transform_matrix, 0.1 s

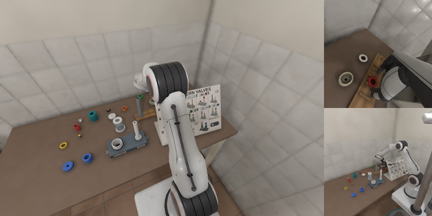R 662 -153 52, 0 1 -100, 1 -100 -1, 35, tips 22 28 176, 22 106 178, 9 62 105, -14 57 94, -31 56 85. Base. Camera 16 124 737, 64 -28 -71, -40 -92 0
matrix: 1.000 0.008 -0.003 0.662 0.008 -1.000 0.008 -0.153 -0.003 -0.008 -1.000 0.052; gripper: 0.035; thumb: 0.022 0.028 0.176; index: 0.022 0.106 0.178; middle: 0.009 0.062 0.105; ring: -0.014 0.057 0.094; little: -0.031 0.056 0.085
base: 0.000 0.000 0.000

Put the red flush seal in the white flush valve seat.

matrix: 1.000 0.000 0.004 0.662 0.000 -1.000 0.005 -0.153 0.004 -0.005 -1.000 0.049; thumb: 0.022 0.027 0.176; index: 0.021 0.106 0.178; little: -0.030 0.055 0.084
